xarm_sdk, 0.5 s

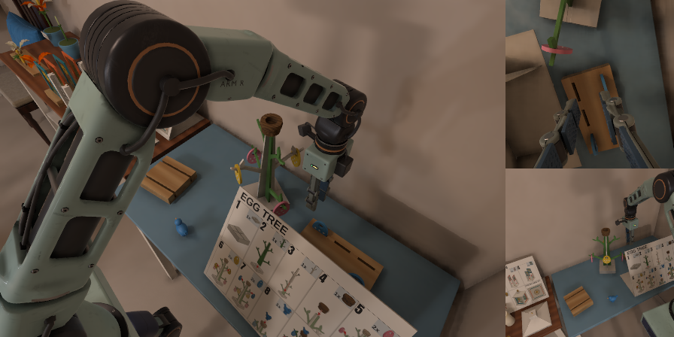R 581 -59 201, -1 -5 -100, 100 6 -2, 30. Base. Camera 189 -236 780, 45 47 -76, 73 -68 1
arm.set_servo_cartesian([580.6, -58.9, 201.3, -179.1, 2.9, 93.3])
arm.set_gripper_position(185)
base.move(0.0, 0.0, 0.0)

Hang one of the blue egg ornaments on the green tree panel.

arm.set_servo_cartesian([607.1, -61.4, 124.8, -179.7, 3.3, 95.5])
base.move(0.0, -0.2, 0.0)
